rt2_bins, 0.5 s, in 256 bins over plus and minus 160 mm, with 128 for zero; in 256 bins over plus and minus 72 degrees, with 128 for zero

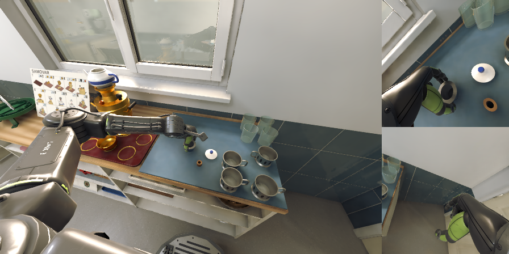R 341 -442 302, -1 -1 -100, 88 -48 0, 38, tips 15 10 124, 15 84 125, 6 43 74, -10 40 66, -22 39 60. L 498 126 51, -1 0 -100, -99 15 1, 61, tips 15 -9 125, 23 -85 125, 6 -85 126, -10 -40 66, -21 -39 60. Base. Head 14 43. Camera 102 19 544, 71 18 -68, 25 -97 0

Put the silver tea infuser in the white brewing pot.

0 128 128 128 128 128 128 154 128 128 128 128 128 128 128 128 128 128 128 128 128 128 128 128 128 128 128 128 128 142 128 123 128 128 131 128 128 132 127 128 127 124 128 127 124 128 128 128 128 128
